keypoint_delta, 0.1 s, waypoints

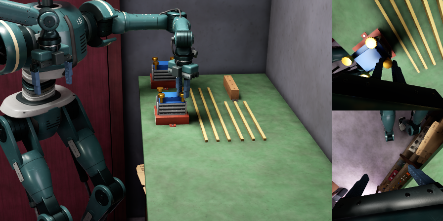R -349 572 1539, 0 100 0, 65 0 76, 110. L 64 709 1822, 0 100 0, 72 0 -69, 23. Base. Camera 1623, 0 39 92, 100 0 0

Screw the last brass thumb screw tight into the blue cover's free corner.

R500500500 L500500501478500499523500499 B500500500
